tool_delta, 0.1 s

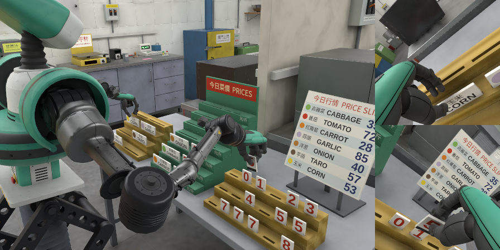R 192 452 893, 23 95 19, 75 -30 60, 2, tips 15 37 124, 24 53 126, 6 54 125, -9 41 57, -21 40 52. L -304 507 1561, 15 98 13, -77 20 -61, 18, tips 15 -30 125, 24 -63 125, 6 -63 125, -10 -40 66, -22 -39 59. Base. Camera 662, -1 35 94, 100 3 0

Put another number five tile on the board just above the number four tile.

R554514506494500500498t501512496i498493498m500495497r499501499l500500500 L500500500500500500501t500500499i500500500m500500500l501500499 B500500500
